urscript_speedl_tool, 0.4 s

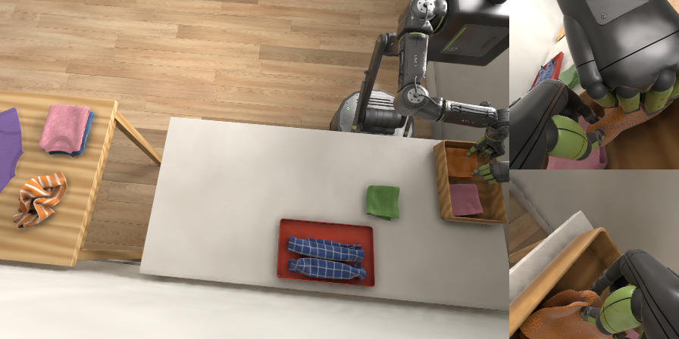R 869 1046 383, -25 93 -27, 97 26 -1, 1, tips 15 32 125, 17 53 125, 6 45 63, -10 43 56, -22 42 51. L 869 1047 302, -26 96 1, 96 26 -2, 0, tips 15 -42 123, 16 -60 125, 7 -45 63, -10 -43 56, -22 -41 51. Base. Camera 1125, 0 96 29, 100 0 0

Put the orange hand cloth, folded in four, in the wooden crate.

speedl(in_tool([0.002, 0.021, 0.011, -0.06, 0.00, 0.02]), a=5) # right
rq_move(255) # right
set_thumb([0.000, 0.000, 0.000]) # right
set_index([0.000, 0.000, 0.000]) # right
set_middle([0.000, 0.000, 0.000]) # right
set_ring([0.000, 0.000, 0.000]) # right
set_little([0.000, 0.000, 0.000]) # right
speedl(in_tool([-0.001, 0.023, 0.011, -0.06, 0.00, -0.01]), a=5) # left
rq_move(255) # left
set_thumb([0.000, 0.000, 0.000]) # left
set_index([0.000, 0.000, 0.000]) # left
set_middle([0.000, 0.000, 0.000]) # left
set_ring([0.000, 0.000, 0.000]) # left
set_little([0.000, 0.000, 0.000]) # left
set_base([0.000, 0.000, 0.000])
